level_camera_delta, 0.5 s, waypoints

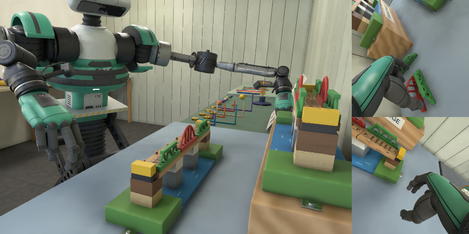R -223 207 482, 1 100 -1, 83 -1 -56, 50, tips 15 14 125, 24 80 125, 6 79 125, -10 40 66, -22 39 60. L 420 263 961, 19 98 -7, 39 -1 92, 59, tips 15 3 124, 15 -97 125, 6 -43 74, -10 -40 66, -21 -39 60. Base. Camera 331, 1 23 97, 100 -2 0

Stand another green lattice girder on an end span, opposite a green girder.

R501500501500500500499t500500500i500499500m500500500r500500500l500500500 L501514499499501501493t500495501i500506501m500500500r500500500l500500499 B500500500
